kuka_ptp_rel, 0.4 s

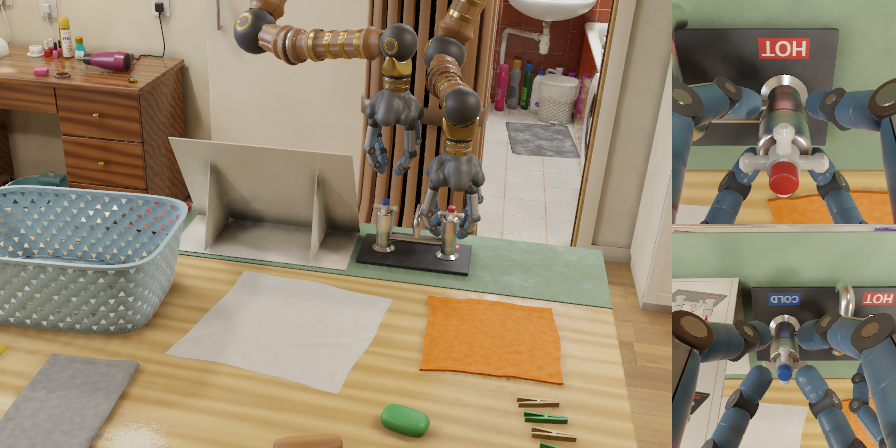R joints 30 39 -96 108 39 -100 25, 471 50 200, 0 0 -100, 63 78 0, 36, tips 0 -28 179, 28 0 179, 0 28 179, -28 0 179. L joints -90 21 106 102 -21 -95 -57, 519 206 91, -1 0 -100, -78 62 0, 55, tips 0 37 179, 37 0 178, 0 -37 178, -37 0 179. Torso joints 619. Base. Camera 2168 461 899, -85 -27 -44, -32 95 2

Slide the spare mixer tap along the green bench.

R: GRIP(36.2)
L: PTP_REL {A1 -0.11, A2 -0.26, A3 0.63, A4 -2.36, A5 0.38, A6 2.49, A7 0.36}
